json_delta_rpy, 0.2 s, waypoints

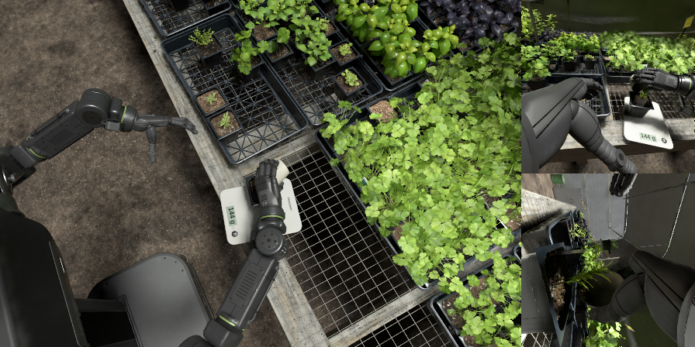R 604 104 144, 70 49 -52, -18 83 53, 54, tips 13 7 105, 17 74 105, 4 73 105, -10 68 102, -23 70 92. L 401 257 219, 16 -72 -67, -98 -21 0, 81, tips 13 24 95, 18 -103 96, 3 -103 97, -10 -103 94, -24 -98 77. Camera 419 -178 1007, 17 32 -93, 89 -45 0

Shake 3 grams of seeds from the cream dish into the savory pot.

{"right": {"position": {"x": -0.3, "y": -0.2, "z": 0.6}, "rotation": {"roll": 0.0, "pitch": -0.1, "yaw": 0.0}, "grip": 0.49, "thumb": {"thumb_x": 0.2, "thumb_y": 15.1, "thumb_z": -1.0}, "index": {"index_x": -1.1, "index_y": -9.9, "index_z": 0.1}, "middle": {"middle_x": 0.5, "middle_y": -5.0, "middle_z": -0.4}, "little": {"little_x": 0.1, "little_y": -0.1, "little_z": 0.0}}, "left": {"position": {"x": -0.3, "y": -0.2, "z": 0.3}, "rotation": {"roll": 0.1, "pitch": 0.0, "yaw": 0.0}, "thumb": {"thumb_x": 0.4, "thumb_y": 0.1, "thumb_z": -0.4}, "index": {"index_x": -0.1, "index_y": 0.0, "index_z": 0.0}, "ring": {"ring_x": 0.5, "ring_y": 0.8, "ring_z": 0.7}, "little": {"little_x": -0.3, "little_y": -1.3, "little_z": -1.4}}}
